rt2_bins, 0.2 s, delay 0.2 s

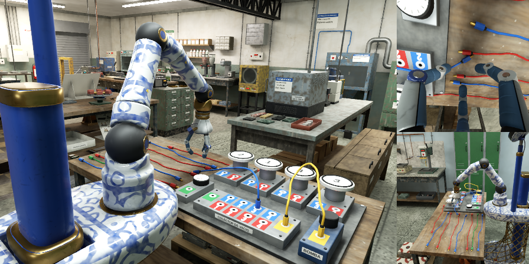R 502 110 967, 1 6 -100, 34 94 6, 53, tips 0 -34 147, 30 18 146, -29 17 147. Base. Camera -373 -605 1363, 74 62 -26, 64 -76 3

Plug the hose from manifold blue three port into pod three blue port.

0 130 133 116 142 122 128 160 128 128 128 128 128 128 128 128 128 128 128 128
